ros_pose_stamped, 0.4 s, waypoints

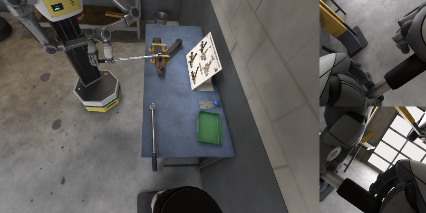R 365 -6 83, 40 -20 -89, 71 -55 45, 36, tips 14 22 134, 25 75 135, 7 75 135, -11 76 131. L 415 89 85, -19 21 -96, -78 56 28, 0, tips 18 -49 132, 26 -57 135, 5 -51 132, -12 -52 130. Base. Camera 1351 -324 1025, -32 39 -87, 69 72 7
right_pose: {position: {x: 0.3653, y: -0.0056, z: 0.0827}, orientation: {x: 0.870, y: 0.436, z: 0.138, w: 0.187}}
right_gripper: {position: 0.0365}
right_thumb: {thumb_x: 0.0139, thumb_y: 0.0222, thumb_z: 0.1338}
right_index: {index_x: 0.0253, index_y: 0.0748, index_z: 0.1355}
right_middle: {middle_x: 0.0070, middle_y: 0.0750, middle_z: 0.1348}
right_ring: {ring_x: -0.0110, ring_y: 0.0756, ring_z: 0.1308}
left_pose: {position: {x: 0.4148, y: 0.0888, z: 0.0850}, orientation: {x: 0.449, y: -0.882, z: -0.139, w: 0.034}}
left_gripper: {position: 0.0000}
left_thumb: {thumb_x: 0.0185, thumb_y: -0.0489, thumb_z: 0.1320}
left_index: {index_x: 0.0264, index_y: -0.0569, index_z: 0.1355}
left_middle: {middle_x: 0.0054, middle_y: -0.0505, middle_z: 0.1321}
left_ring: {ring_x: -0.0115, ring_y: -0.0515, ring_z: 0.1305}
base: {forward: 0.0000, left: 0.0000, turn_left: 0.000}

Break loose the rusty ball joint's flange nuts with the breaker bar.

right_pose: {position: {x: 0.3674, y: -0.0092, z: 0.0697}, orientation: {x: 0.861, y: 0.430, z: 0.165, w: 0.216}}
right_gripper: {position: 0.0380}
right_thumb: {thumb_x: 0.0139, thumb_y: 0.0232, thumb_z: 0.1338}
right_index: {index_x: 0.0253, index_y: 0.0768, index_z: 0.1355}
right_middle: {middle_x: 0.0069, middle_y: 0.0774, middle_z: 0.1347}
right_ring: {ring_x: -0.0110, ring_y: 0.0782, ring_z: 0.1317}
left_pose: {position: {x: 0.4148, y: 0.0878, z: 0.0881}, orientation: {x: 0.447, y: -0.883, z: -0.138, w: 0.034}}
left_thumb: {thumb_x: 0.0205, thumb_y: -0.0741, thumb_z: 0.1189}
left_index: {index_x: 0.0203, index_y: -0.0358, index_z: 0.1248}
left_middle: {middle_x: 0.0054, middle_y: -0.0473, middle_z: 0.1305}
left_ring: {ring_x: -0.0113, ring_y: -0.0479, ring_z: 0.1288}
base: {forward: -0.0001, left: 0.0001, turn_left: 0.000}
